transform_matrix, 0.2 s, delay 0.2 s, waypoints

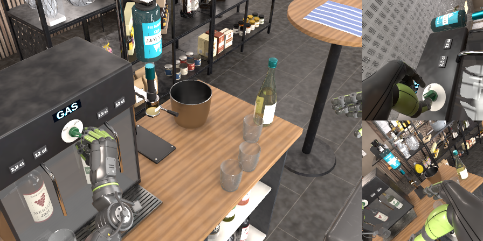R 364 -74 1407, -3 91 -41, 99 -2 -11, 96, tips 15 -12 123, 21 106 124, 4 106 125, -13 107 122, -28 104 102. L 450 520 1305, 71 71 -1, -51 50 -70, 13, tips 15 -28 124, 15 -67 125, 6 -44 74, -10 -40 66, -21 -39 59. Camera -252 332 1944, 76 -5 -65, -7 -100 0
right matrix: 0.108 0.994 -0.028 0.364 0.410 -0.019 0.912 -0.074 0.906 -0.110 -0.409 1.407; gripper: 0.096; thumb: 0.015 -0.012 0.123; index: 0.021 0.106 0.124; middle: 0.004 0.106 0.125; ring: -0.013 0.107 0.122; little: -0.028 0.104 0.102
left matrix: 0.493 -0.507 0.707 0.450 -0.498 0.502 0.707 0.520 -0.713 -0.701 -0.005 1.305; gripper: 0.013; thumb: 0.015 -0.028 0.124; index: 0.015 -0.067 0.125; middle: 0.006 -0.044 0.074; ring: -0.010 -0.040 0.066; little: -0.021 -0.039 0.059

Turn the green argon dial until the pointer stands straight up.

right matrix: 0.107 0.994 -0.028 0.363 0.409 -0.019 0.912 -0.075 0.906 -0.109 -0.408 1.407
left matrix: 0.497 -0.509 0.703 0.461 -0.496 0.499 0.711 0.532 -0.712 -0.702 -0.004 1.304; gripper: 0.006; thumb: 0.015 -0.033 0.124; index: 0.015 -0.061 0.125; middle: 0.006 -0.044 0.073
